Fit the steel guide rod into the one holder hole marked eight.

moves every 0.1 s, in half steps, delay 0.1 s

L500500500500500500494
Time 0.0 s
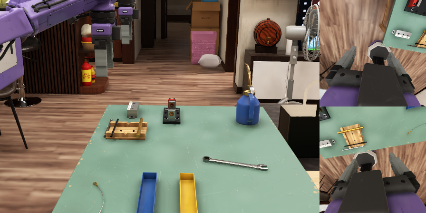C518 R463562517500600500496500400094e399534469 L469560637500600500497500400094e390486657

L499504490499496502500
L495510472495490504494
L491518450491480509500
L486526429489470512495
L486532417487464516500
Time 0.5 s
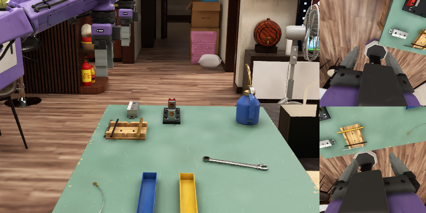C518 R463562517500600500496500400094e399534469 L468563631497600496505496400077e391487655

L486536413484462516494
L486534413482462516500
L486534417484462516494
L486534422484462516500
L487532423484462516494
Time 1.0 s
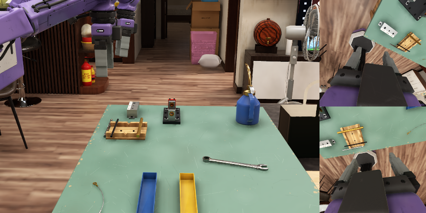C518 R463562517500600500496500400094e399534469 L464571611487598482535488407065e396489648

L488532425482462516500
L489532428482462516494
L489532433484462516500
L490530435484462516495
L491530436485462515500
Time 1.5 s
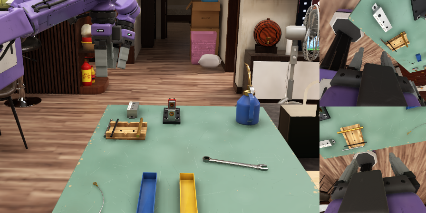C518 R463562517500600500496500400094e399534469 L462578595482592466563484424048e401492643

L494530440483462514494
L493530442482462516500
L493528446484462516494
L494528449484462516500
L496528452485462515494
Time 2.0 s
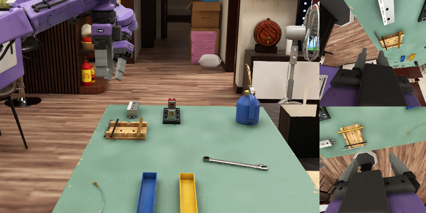C518 R463563517500600500496500400094e399534469 L460585581484585450585486449036e404495641

L495528454485462515500
L496528457485462515500
L497528460482462516500
L499526463482462516500
L498524470485464515500
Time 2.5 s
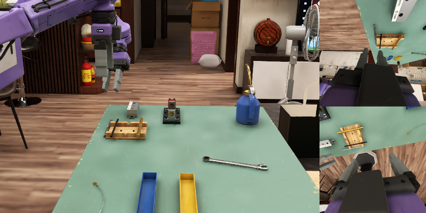C518 R463563517500600500496500400094e399534469 L459592570492575435598494481030e408499642

L500520475489470512500
L499516481491478509500
L500512487
L498510492
L500506496500498500500
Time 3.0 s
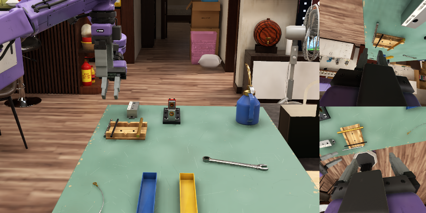C518 R463563517500600500496500400094e399534469 L459596566497571429600500497030e411502644

hold
hold
hold
L499510490500500500489
L499520481
L499538477
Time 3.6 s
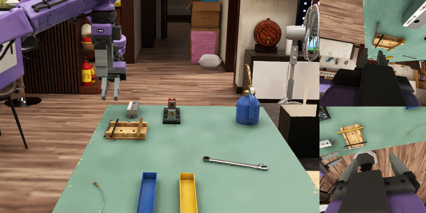C518 R463562517500600500496500400094e399534469 L459597565498571429600500497028e411502643

L500550479500498500500
L500560484
L500562491
L499554497
L500544500
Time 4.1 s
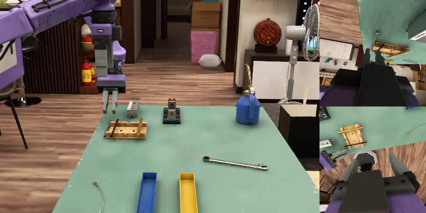C518 R463563517500600500496500400094e399534469 L459609560498571429600500498019e418512641

L500530500
L497520501
L488510501
L477504501
L468500501
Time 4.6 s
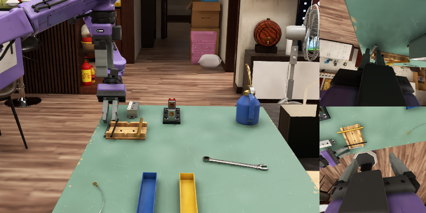C518 R463563517500600500496500400094e399534469 L459615560498571429600500498019e420515641

L470498497
L479496484
L490496467
L497498455
L499500452
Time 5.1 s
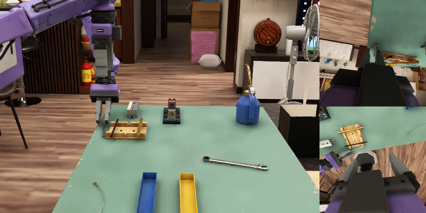C518 R463562517500600500496500400094e399534469 L453615558499571429600500498019e419514641

L496500452
L499500456
L500502470
L500504487
L499506497
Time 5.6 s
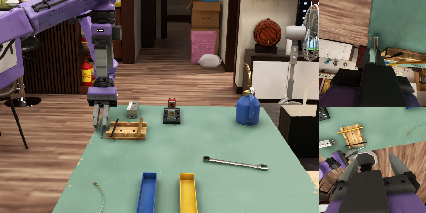C518 R463562517500600500496500400094e399534469 L453615548498571430600500498019e419516634

L500506500
hold
hold
hold
L500502500500500500481
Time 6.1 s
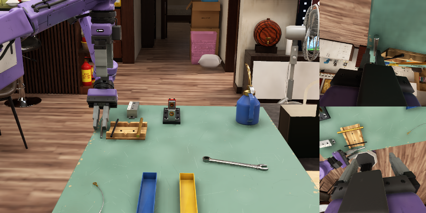C518 R463562517500600500496500400094e399534469 L453616547499571429600500498019e420516634

hold
hold
hold
hold
hold
hold
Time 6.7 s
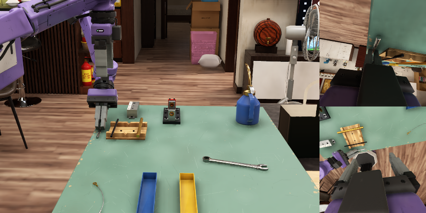C518 R463563517500600500496500400094e399534469 L453616547499571429600500498007e420517634

Le511514522
Le516524538
Le519530544
Le517530541
Le514530537
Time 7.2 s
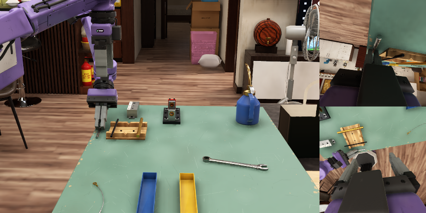C518 R463562517500600500496500400094e399534469 L453616547499571430600500498007e423521640

Le513530534
Le511530533
Le511530531
Le510532528
Le509534530
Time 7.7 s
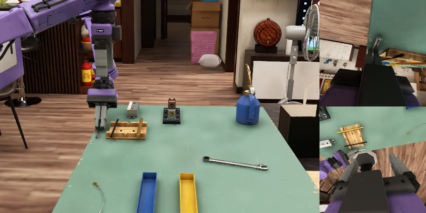C518 R463563517500600500496500400094e399534469 L453616547499571430600500498007e425526646

Le509536530
L500500500e508540532
Le507540529
L501490507
L501478519
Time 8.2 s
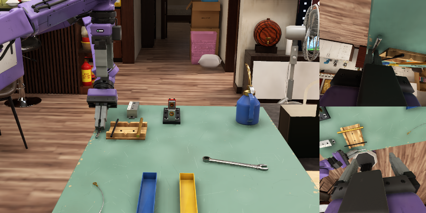C518 R463563517500600500496500400094e399534469 L453616548498571430600500498007e426533653

L503464529509508500500
L501460532522518498500e491466504
L505458532529524497500e491460488
L507460533534526496500e491460479
L509460534534528496500e490460472
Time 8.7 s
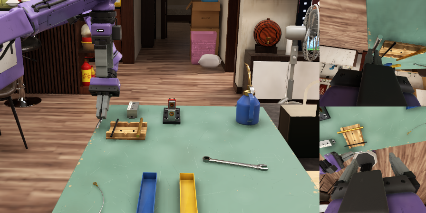C518 R463562517500600500496500400094e399534469 L454608554493579439599500488007e425529656

L509462534535528494500e489460467
L510462533534528491500e488462464
L511464531534528491500e489466462
L513464530533528489500e489470462
L513466530533528489500
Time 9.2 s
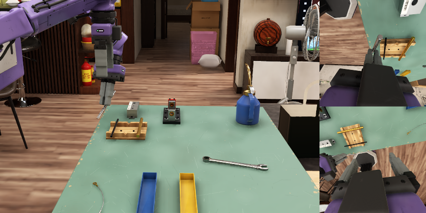C518 R463562517500600500496500400094e399534469 L456600562487593465594500467007e422520649

L516468529533528486500
L518470530533526486500
L519474528531526485500
L517474527529526484500
L518476526528528481500
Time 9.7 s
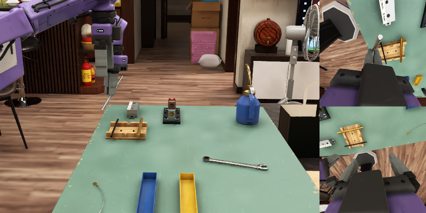C518 R463563517500600500496500400094e399534469 L460593568493599491585501448007e419514641

L520478527529528480500
L520482527528528479500e486482479
L521482525526526478500e488482484
L519486524524526477500
L519488524524526477500
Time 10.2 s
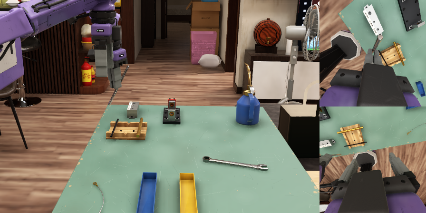C518 R463563517500600500496500400094e399534469 L465588575512598514570501429007e415508635

L518492521523528474500
L519492519523528474500
L518496517521526473500
L520498518520526472500e484484496
L516502516518526471500
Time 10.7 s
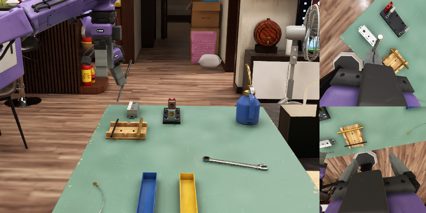C518 R463563517500600500496500400094e399534469 L469587579536590525554502416007e411504632

L516504516515528472500
L516508513516528470500
L514510512514526469500
L511512508513522473500e488490489
L508510507509518480500
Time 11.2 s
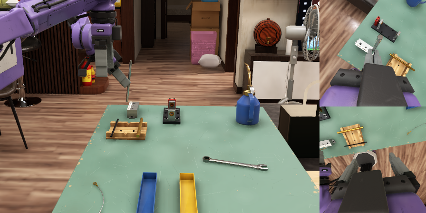C518 R463562517500600500496500400094e399534469 L473589582561575525536502407007e407500630

L507514504505512487500
L506516506
L505514503
L502508501
hold
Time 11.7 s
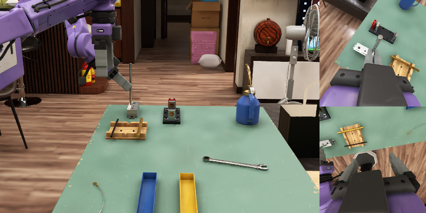C518 R463563517500600500496500400094e399534469 L474592583567571523531502405007e408501629

hold
hold
L502506501
L504510500
L504512500
L504510502
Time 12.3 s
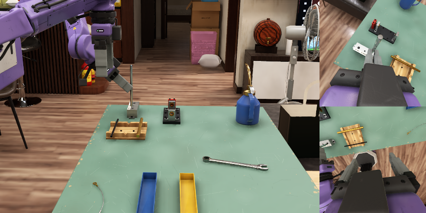C518 R463563517500600500496500400094e399534469 L475593583567571523531502405007e408502628

L502508501
L500508500
L500506500
L500506500
L500508500
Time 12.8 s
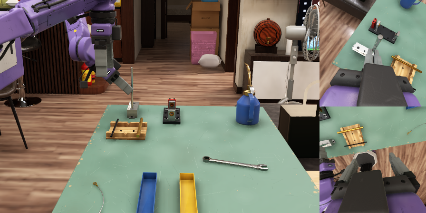C518 R463562517500600500496500400094e399534469 L475595583567571523531502405007e409502628

L500510500
hold
hold
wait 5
L502504501
L502498501
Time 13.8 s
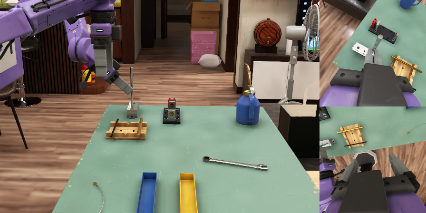C518 R463562517500600500496500400094e399534469 L475595583567570524531502405007e408502627

L501496503
L503494504
L501496503
L500500500
hold
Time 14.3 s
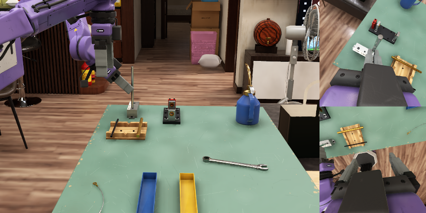C518 R463562517500600500496500400094e399534469 L475594583567571523531502405007e408502628

L500504500
L500504500
L500506500
L500506500
L500506500e505506503
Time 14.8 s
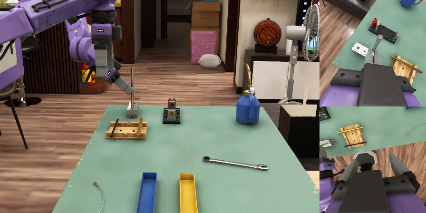C518 R463562517500600500496500400094e399534469 L475596583567571523531502405007e409503627

L500504500
hold
hold
L499508502498500499500
L498514504496500498500
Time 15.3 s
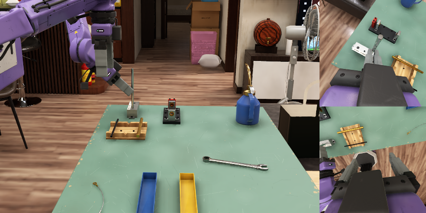C518 R463562517500600500496500400094e399534469 L475596583567571523531502405007e409503628

L498522504495500497500
L498522504
L499522502
L500518500
L500512500
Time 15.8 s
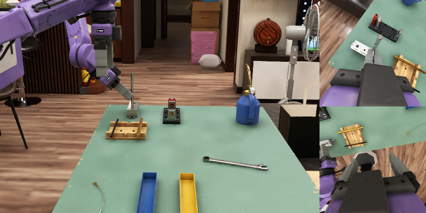C518 R463562517500600500496500400094e399534469 L475601584568570521531499405007e410504627

hold
hold
hold
L499506502499500502531
hold
hold
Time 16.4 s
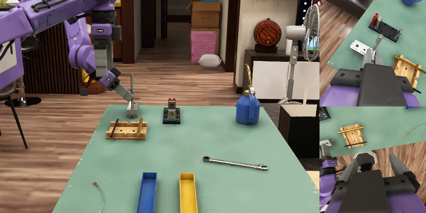C518 R463563517500600500496500400094e399534469 L475602584568570522531499405028e410505626

hold
L494492499500500500520
L484482496
L469462490500500500520e482474508
L454440484e470462513
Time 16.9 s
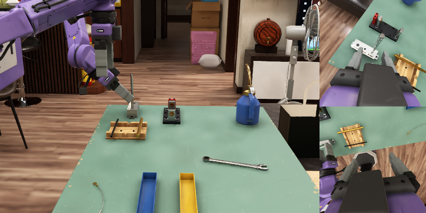C518 R463563517500600500496500400094e399534469 L474600583568570521531499405073e409504626

L446422482500500500516e461454517
L445414484e454452518
L453418486e456458519
L463434489e465468515
L477456492
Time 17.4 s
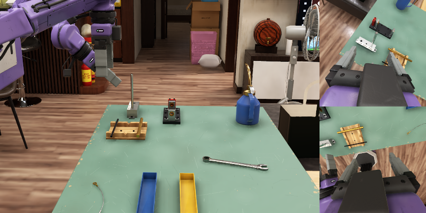C518 R463562517500600500496500400094e399534469 L462583580568570521531499405094e401494630

L488478496
L498492499
L500498500
hold
hold
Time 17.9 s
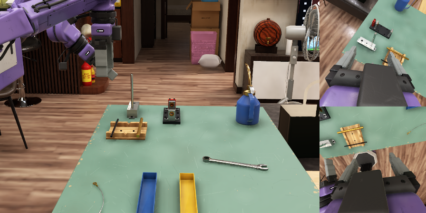C518 R463563517500600500496500400094e399534469 L460579579568571521531499405094e398492631

hold
hold
hold
hold
hold
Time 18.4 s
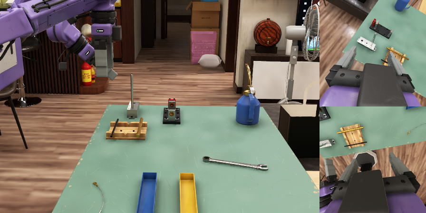C518 R463563517500600500496500400094e399534469 L460579579568570521531499405094e398492631

done
